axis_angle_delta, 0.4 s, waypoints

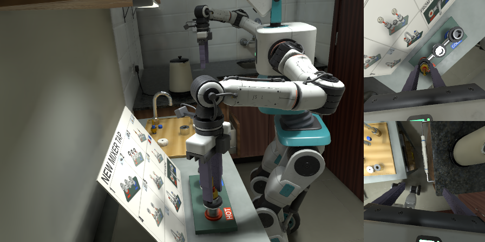R 400 -240 1070, 0 0 -100, 0 -100 0, 128. L 269 682 933, 0 -1 -100, -40 -92 1, 35. Base. Camera 188 1274 1367, 22 -90 -37, -98 -20 -9

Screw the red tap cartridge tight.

right position: 0.0 0.0 0.0
left position: 0.1 0.0 0.0; rotation: 0.00 0.00 1.00 50.9
base: 0.0 0.0 0.0
